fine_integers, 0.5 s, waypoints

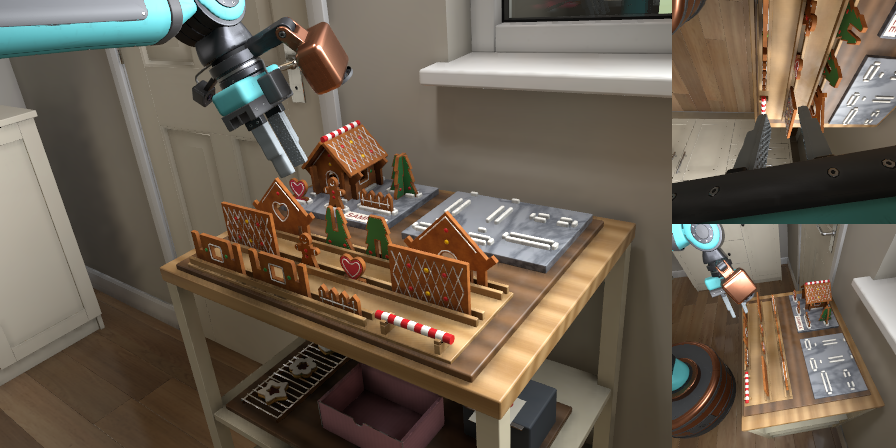R 581 98 224, 22 -31 -92, 81 58 0, 32. Camera 238 -586 482, 46 78 -42, 83 -55 -13
58113,9773,22384,12712,24768,-2569,3166

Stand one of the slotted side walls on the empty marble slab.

54484,15264,10646,16085,21561,-4335,3166
